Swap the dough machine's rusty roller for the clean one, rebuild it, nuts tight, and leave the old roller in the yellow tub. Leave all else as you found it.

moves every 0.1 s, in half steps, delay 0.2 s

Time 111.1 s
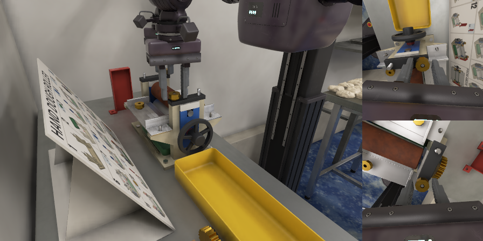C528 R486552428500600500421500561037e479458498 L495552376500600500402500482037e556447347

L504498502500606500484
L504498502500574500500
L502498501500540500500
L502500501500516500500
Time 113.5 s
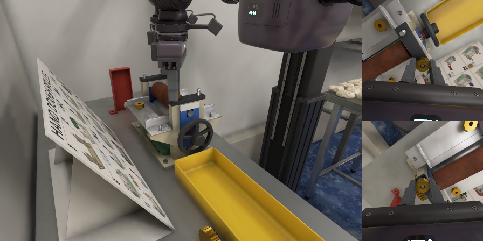C528 R486552428500600500514500401026e484448495 L495552376500600500499500400026e555459340

R502498501500382500500e494508499 L503498499500392500500e496500503
R502498501500382500500 L503498499500392500500e496500503
R502498501500382500500e500500496 L502498501500392500500e496502503
R503498499500382500500e498504499 L503500499500392500500e496498505
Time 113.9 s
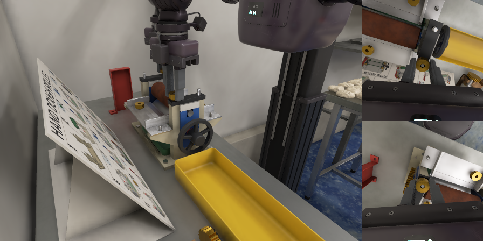C528 R486552428500600500586500449026e485447495 L495552376500600500573500432026e555459339

R503498499500382500500 L503500499500392500500e496500503
R503498499500380500500e496506498 L503498499500390500500e496498505
R503498499500382500500 L503498499500390500500
R503498499500388500511 L503498499500392500500e496500505
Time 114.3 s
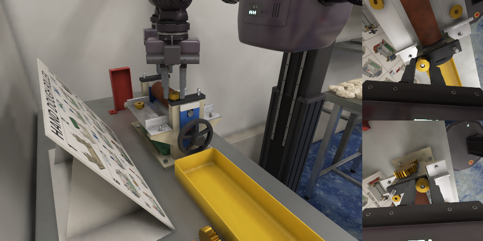C528 R486552428500600500593500536026e485446494 L495552376500600500600500507026e556459339

R503498499500422500500e499498497 L503498499500392500500e495498506
R503498499500460500500 L503498499500398500511e494502504
R503498499500484500500 L503498499500428500500
L504500500500462500500
